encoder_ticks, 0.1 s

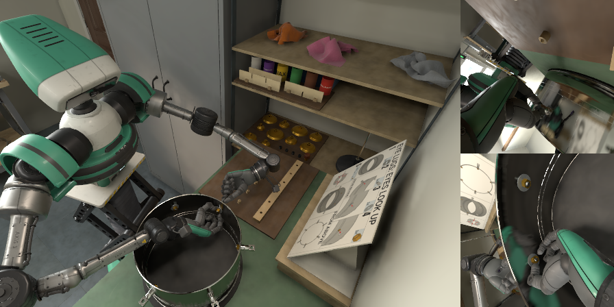R joints 60 62 -79 121 50 -22 157, 469 -31 110, 24 97 -1, 58 -15 -80, 10, tips 18 29 107, 17 65 108, 6 43 74, -10 40 66, -21 39 59. L joints 71 15 -69 39 133 -112 139, 479 11 116, -25 -97 -1, 83 -22 51, 0, tips 15 -38 123, 17 -53 125, 6 -45 63, -10 -43 56, -22 -42 51. Torso joints 344. Base. Camera 671 -489 833, -24 69 -68, 94 33 0
2725,2754,1144,3426,2618,1795,3830,10,18,29,107,17,65,108,6,43,74,-10,40,66,-21,39,59,2859,2221,1263,2491,3560,768,3634,0,15,-38,123,17,-53,125,6,-45,63,-10,-43,56,-22,-42,51,344,0,0,2048

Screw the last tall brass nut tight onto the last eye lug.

2725,2754,1144,3426,2619,1794,3829,10,18,29,107,17,65,108,6,43,74,-10,40,66,-21,39,59,2860,2219,1263,2486,3559,767,3632,0,17,-51,119,19,-41,121,6,-45,62,-11,-43,56,-22,-42,51,344,0,0,2048
